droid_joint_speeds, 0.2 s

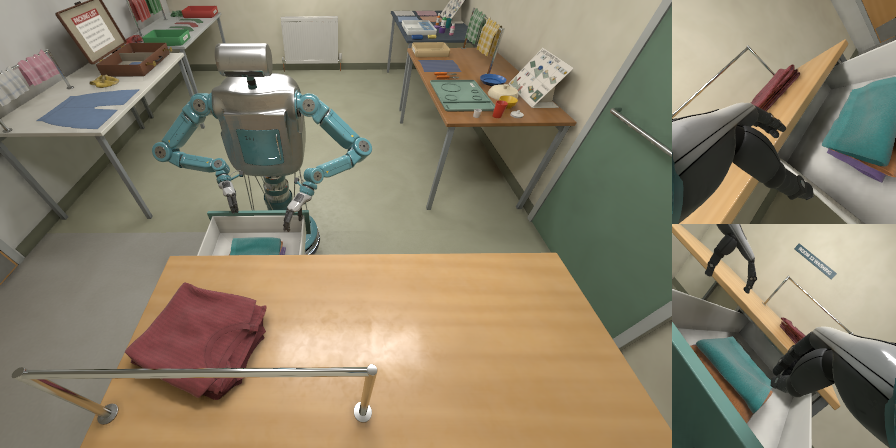R joints 30 51 -79 133 -34 -60 80, 387 -105 820, 45 18 -87, 81 32 49, 1, tips 15 39 124, 21 55 125, 4 55 125. L joints 32 53 -46 120 26 -45 33, 494 181 845, 25 -14 -96, -84 45 -29, 88, tips 15 5 124, 21 -99 126, 4 -98 126. Torso joints 278. Base. Camera 1414 387 1793, -70 -2 -72, -2 100 -1

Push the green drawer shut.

[-0.30, 0.23, -0.11, 0.05, -0.77, 0.18, 0.38, 1.00, 0.000, 0.012, 0.002, 0.000, 0.000, 0.000, 0.000, 0.000, 0.000, -0.13, 0.12, 0.12, 0.17, -0.11, -0.04, 0.17, 0.08, 0.000, 0.000, 0.000, 0.000, 0.000, 0.000, 0.000, 0.000, 0.000, 0.006, 0.000, 0.000, 0.00]
